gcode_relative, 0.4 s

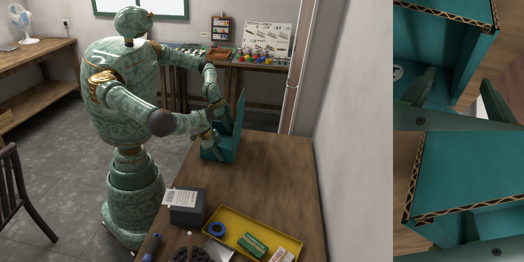R 525 -126 24, 52 -3 -85, 5 100 -1, 9. L 533 99 60, 53 -3 -85, 4 100 -1, 66. Base. Camera 664 -1120 794, -21 82 -53, 97 24 0

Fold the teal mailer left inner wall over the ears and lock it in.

T1 G91 G1 X3.0 Y-0.5 Z3.3 A0.0 B0.0 C0.0 S0.0
T2 G91 G1 X17.7 Y3.0 Z87.3 A-2.0 B-2.4 C-20.6 S66.4
